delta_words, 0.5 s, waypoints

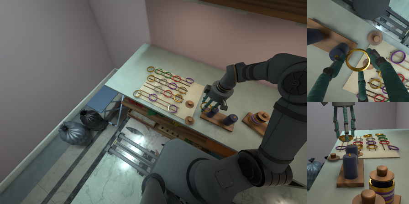R 334 650 332, 0 100 0, -74 0 -67, 66. Base. Camera 788, 0 87 49, 100 0 0

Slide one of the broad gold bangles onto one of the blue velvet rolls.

R right 113 up 4 near 42 cw 1 close 2 B500500500
